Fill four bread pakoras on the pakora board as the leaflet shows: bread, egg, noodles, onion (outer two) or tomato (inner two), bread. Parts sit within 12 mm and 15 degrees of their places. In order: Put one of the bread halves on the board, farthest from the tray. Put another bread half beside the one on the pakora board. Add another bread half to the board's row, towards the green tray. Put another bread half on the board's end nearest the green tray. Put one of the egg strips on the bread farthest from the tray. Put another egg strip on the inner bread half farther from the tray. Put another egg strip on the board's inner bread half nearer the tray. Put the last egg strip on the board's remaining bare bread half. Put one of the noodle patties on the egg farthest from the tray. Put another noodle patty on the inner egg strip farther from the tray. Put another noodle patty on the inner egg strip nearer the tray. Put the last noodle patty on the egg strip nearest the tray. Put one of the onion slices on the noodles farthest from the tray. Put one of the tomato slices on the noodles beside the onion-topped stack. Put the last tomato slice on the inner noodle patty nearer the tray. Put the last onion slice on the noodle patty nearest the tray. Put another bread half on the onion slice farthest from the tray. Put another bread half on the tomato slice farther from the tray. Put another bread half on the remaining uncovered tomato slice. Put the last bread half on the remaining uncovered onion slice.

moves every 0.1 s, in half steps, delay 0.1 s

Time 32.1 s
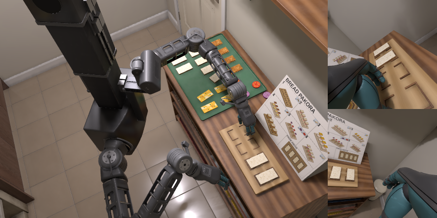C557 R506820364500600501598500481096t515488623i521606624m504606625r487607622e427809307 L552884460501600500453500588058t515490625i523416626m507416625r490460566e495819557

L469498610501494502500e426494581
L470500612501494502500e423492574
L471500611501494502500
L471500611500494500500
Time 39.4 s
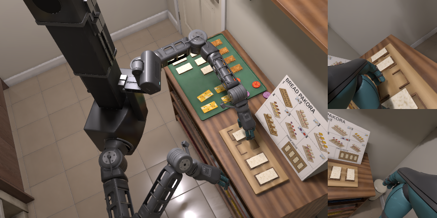C557 R506819364500600501598500481096t515488623i521606624m504606625r487607622e427810307 L552884450500600500458500591062t515492624i524415625m506415625r490460566e500820550

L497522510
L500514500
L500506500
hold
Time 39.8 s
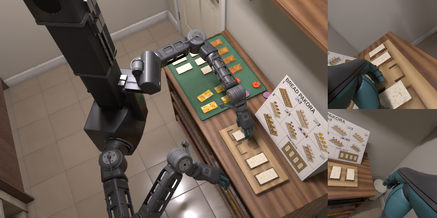C557 R506819364500600500598500481096t515488623i521606624m504606625r487607622e427810307 L551887451500600500457500590062t515492624i524415625m506415625r490460566e500821550

hold
L501518502
L501534502t500494500i500506500m500505500
L499536503
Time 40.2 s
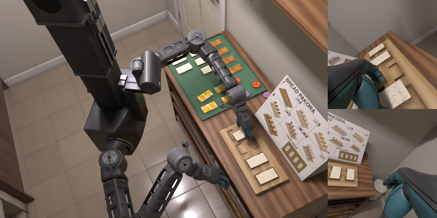C557 R506819364500600500598500481096t515488623i521606624m504606625r487607622e427810307 L551890451500600501457499590062t515492624i524415625m506415625r490460566e500821550

L500522500i500505500m500505500
L500512500t500496500i500505500m500505500
Lt500496500m500505500
L500500500t500499500i500501500m500501500
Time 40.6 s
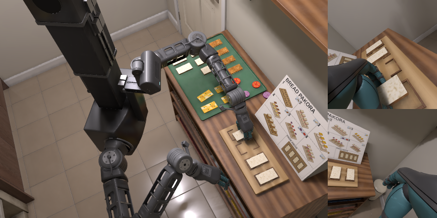C557 R506819364500600500598500481096t515488623i521606624m504606625r487607622e427810307 L551894451500600500457499590048t515485625i524423625m506422625r490460566e500824550

Lt500495500i500501500m500501500r500500499
Lt501491499i499503500m500503499r500500497
Lt501489499i499505500m500504499
Lr500500497
L500494500t500489498i500508499m500507499r500500497
